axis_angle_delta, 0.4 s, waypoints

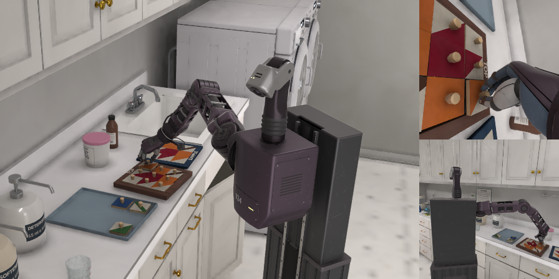R 82 -726 904, -4 -40 -92, 99 -10 0, 8, tips 13 29 105, 20 49 106, 5 50 105, -8 35 50, -18 34 46. Base. Camera 879 1100 1865, -46 -79 -40, -87 49 4

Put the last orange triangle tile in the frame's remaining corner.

position: 0.2 0.1 -1.0; rotation: 0.68 0.22 -0.70 1.8; gripper: 0.0; thumb: 0.2 0.8 -0.2; index: -0.1 -0.4 -0.1; middle: -0.1 -0.3 -0.1; ring: 0.0 0.0 0.0; little: 0.0 0.0 0.0
base: 0.0 0.0 0.0
